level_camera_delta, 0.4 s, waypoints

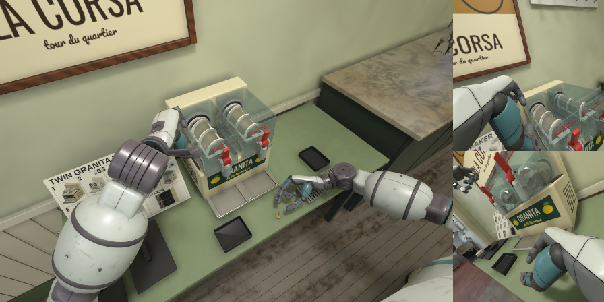R 211 807 426, -63 41 -66, -72 0 69, 12, tips 21 35 153, 24 81 155, 8 54 93. L -123 462 458, 25 85 47, 27 40 -87, 28, tips 24 -24 133, 25 -92 135, 8 -54 92. Base. Camera 869, -2 75 66, 100 2 0

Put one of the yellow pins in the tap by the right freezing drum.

R511516505491505500499t500499499i500500500m500500500 L500500500500500500501t500500500i500500500m500500500 B500500500
